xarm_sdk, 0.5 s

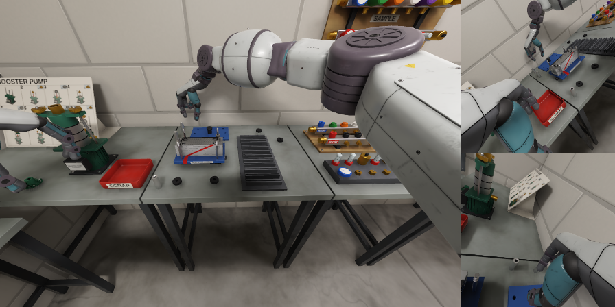R 937 165 942, -1 3 -100, 48 88 2, 26, tips 22 27 154, 22 90 155, 9 55 91. L 532 402 999, 1 0 -100, -96 29 -1, 83, tips 21 -6 153, 30 -110 154, 5 -110 155. Base. Head -1 37. Camera 268 -2 1229, 79 -2 -61, -2 -100 0
right.set_servo_cartesian([937.0, 164.5, 942.2, 179.0, -1.4, 151.3])
right.set_gripper_position(182)
right.move_thumb(21.5, 26.5, 153.6)
right.move_index(22.4, 89.6, 155.2)
right.move_middle(8.9, 55.3, 90.8)
left.set_servo_cartesian([531.9, 401.8, 999.0, -179.6, 0.3, -106.8])
left.set_gripper_position(596)
left.move_thumb(21.4, -5.9, 153.0)
left.move_index(29.6, -109.9, 154.4)
left.move_middle(5.2, -109.7, 154.7)
base.move(0.0, 0.0, 0.0)
head.move(-1.4, 37.4)

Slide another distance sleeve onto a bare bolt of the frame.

right.set_servo_cartesian([1001.1, 234.0, 911.4, 179.7, -0.4, 136.5])
right.move_thumb(20.9, 27.2, 153.6)
right.move_index(22.3, 89.5, 155.2)
right.move_middle(8.9, 54.3, 92.6)
left.set_servo_cartesian([532.1, 402.3, 998.8, -179.5, 0.1, -106.9])
left.set_gripper_position(600)
left.move_thumb(21.6, -5.6, 153.0)
left.move_index(29.6, -110.1, 154.4)
left.move_middle(5.3, -109.9, 154.7)
base.move(0.1, 0.1, 0.0)
head.move(-1.5, 37.4)
